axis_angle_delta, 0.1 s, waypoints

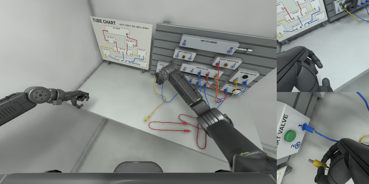R 671 -122 104, 71 56 -43, -9 -53 -84, 2, tips 14 28 90, 15 48 92, 6 38 53, -9 36 47, -18 35 43. L 436 291 121, -15 -34 -93, -92 40 0, 14, tips 14 -21 90, 14 -59 91, 5 -37 62, -8 -34 56, -18 -33 51. Base. Head 0 52. Camera 129 1 612, 62 0 -78, 0 -100 0

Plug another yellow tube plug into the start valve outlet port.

right position: 3.6 -1.5 -2.4; rotation: 0.27 0.02 -0.96 9.5; gripper: 0.0; thumb: 0.2 1.6 -0.9; index: 0.3 -1.5 -1.0; middle: 0.0 0.0 0.0; ring: 0.0 0.0 0.0; little: 0.1 -0.1 0.1
left position: 0.0 0.0 0.0; rotation: -0.48 0.81 0.34 0.4; gripper: 1.5; thumb: 0.1 0.0 0.0; index: 0.0 0.1 0.0; middle: 0.0 0.0 0.0; ring: 0.0 0.0 0.0; little: 0.0 0.0 0.0
base: 0.0 0.0 0.0
head: 0.0 -0.1
